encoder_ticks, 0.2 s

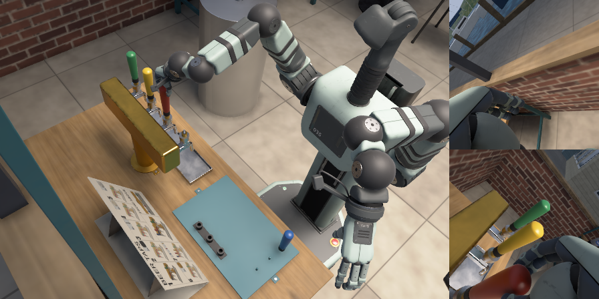R joints 153 10 6 87 75 -39 32, 470 -410 382, 0 0 -100, -9 -100 0, 26, tips 11 19 104, 20 59 105, 5 58 105, -9 36 47. L joints 165 5 17 71 74 -47 -13, 500 304 541, 1 0 -100, -66 -75 0, 81, tips 13 10 103, 18 -89 104, 3 -89 105, -11 -90 102. Torso joints 691. Base. Camera 862 337 1237, -39 -43 -81, -80 60 7
3788,2167,2117,3033,2898,1604,2412,26,11,19,104,20,59,105,5,58,105,-9,36,47,3930,2099,2243,2853,2889,1513,1896,81,13,10,103,18,-89,104,3,-89,105,-11,-90,102,691,0,0,2048

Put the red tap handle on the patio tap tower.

3781,2159,2108,3023,2896,1592,2416,28,12,18,104,20,60,105,5,58,105,-9,35,47,3934,2100,2243,2855,2890,1512,1896,81,13,10,103,18,-89,104,3,-89,105,-11,-90,102,690,0,0,2048
